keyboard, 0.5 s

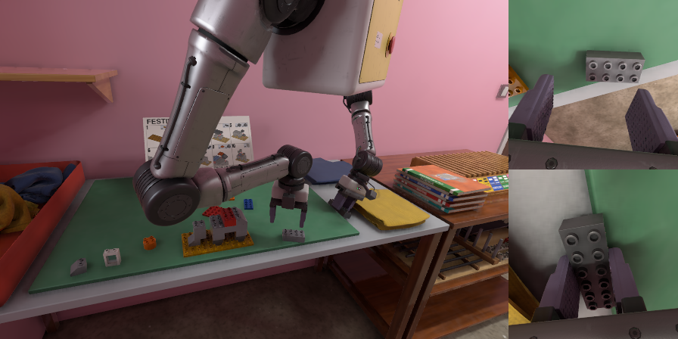R 330 460 797, -41 90 -13, -86 -43 -27, 31. L 111 402 619, 0 100 -1, 98 0 -22, 71. Base. Camera 486, 2 38 92, 100 -4 0

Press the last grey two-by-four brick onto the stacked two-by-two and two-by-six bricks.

R> x31 L> d20 f12 w1 q6
